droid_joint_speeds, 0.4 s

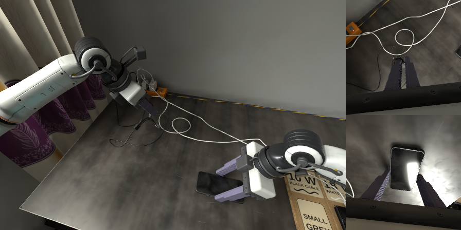R joints 47 56 -65 123 -107 69 159, 371 -124 21, 7 42 -91, -99 16 0, 71. L joints 66 39 -57 102 -110 83 10, 547 113 151, 33 -34 -88, -71 -71 1, 10. Torso joints 299. Base. Head 5 44. Camera 152 7 522, 72 6 -69, 9 -100 0

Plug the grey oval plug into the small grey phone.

[0.19, 0.04, 0.01, 0.09, 0.16, 0.10, 0.06, 0.52, -0.09, 0.12, 0.10, 0.22, 0.07, -0.16, -0.09, 1.00, -0.005, 0.000, 0.000, 0.000, 0.00, 0.00]
